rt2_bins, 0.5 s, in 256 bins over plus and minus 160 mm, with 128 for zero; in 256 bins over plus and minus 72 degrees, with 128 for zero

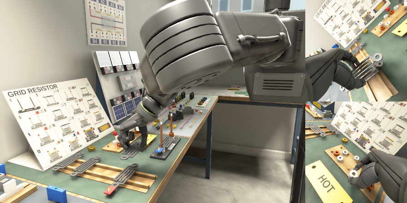R 546 -56 61, -11 32 -94, 94 33 0, 7, tips 13 24 104, 13 51 105, 6 37 59, -8 33 52, -18 33 48. L 419 228 107, 0 1 -100, -100 2 0, 34, tips 13 -16 104, 20 -63 105, 5 -63 105, -8 -34 49, -17 -33 44. Base. Camera 136 765 378, 37 -90 -22, -93 -38 -2

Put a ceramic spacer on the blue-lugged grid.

0 65 170 186 128 128 118 255 128 128 128 128 128 128 128 128 127 128 128 126 128 128 126 140 124 154 128 128 128 193 128 128 128 128 128 128 128 128 128 127 127 127 128 127 128 128 128 128
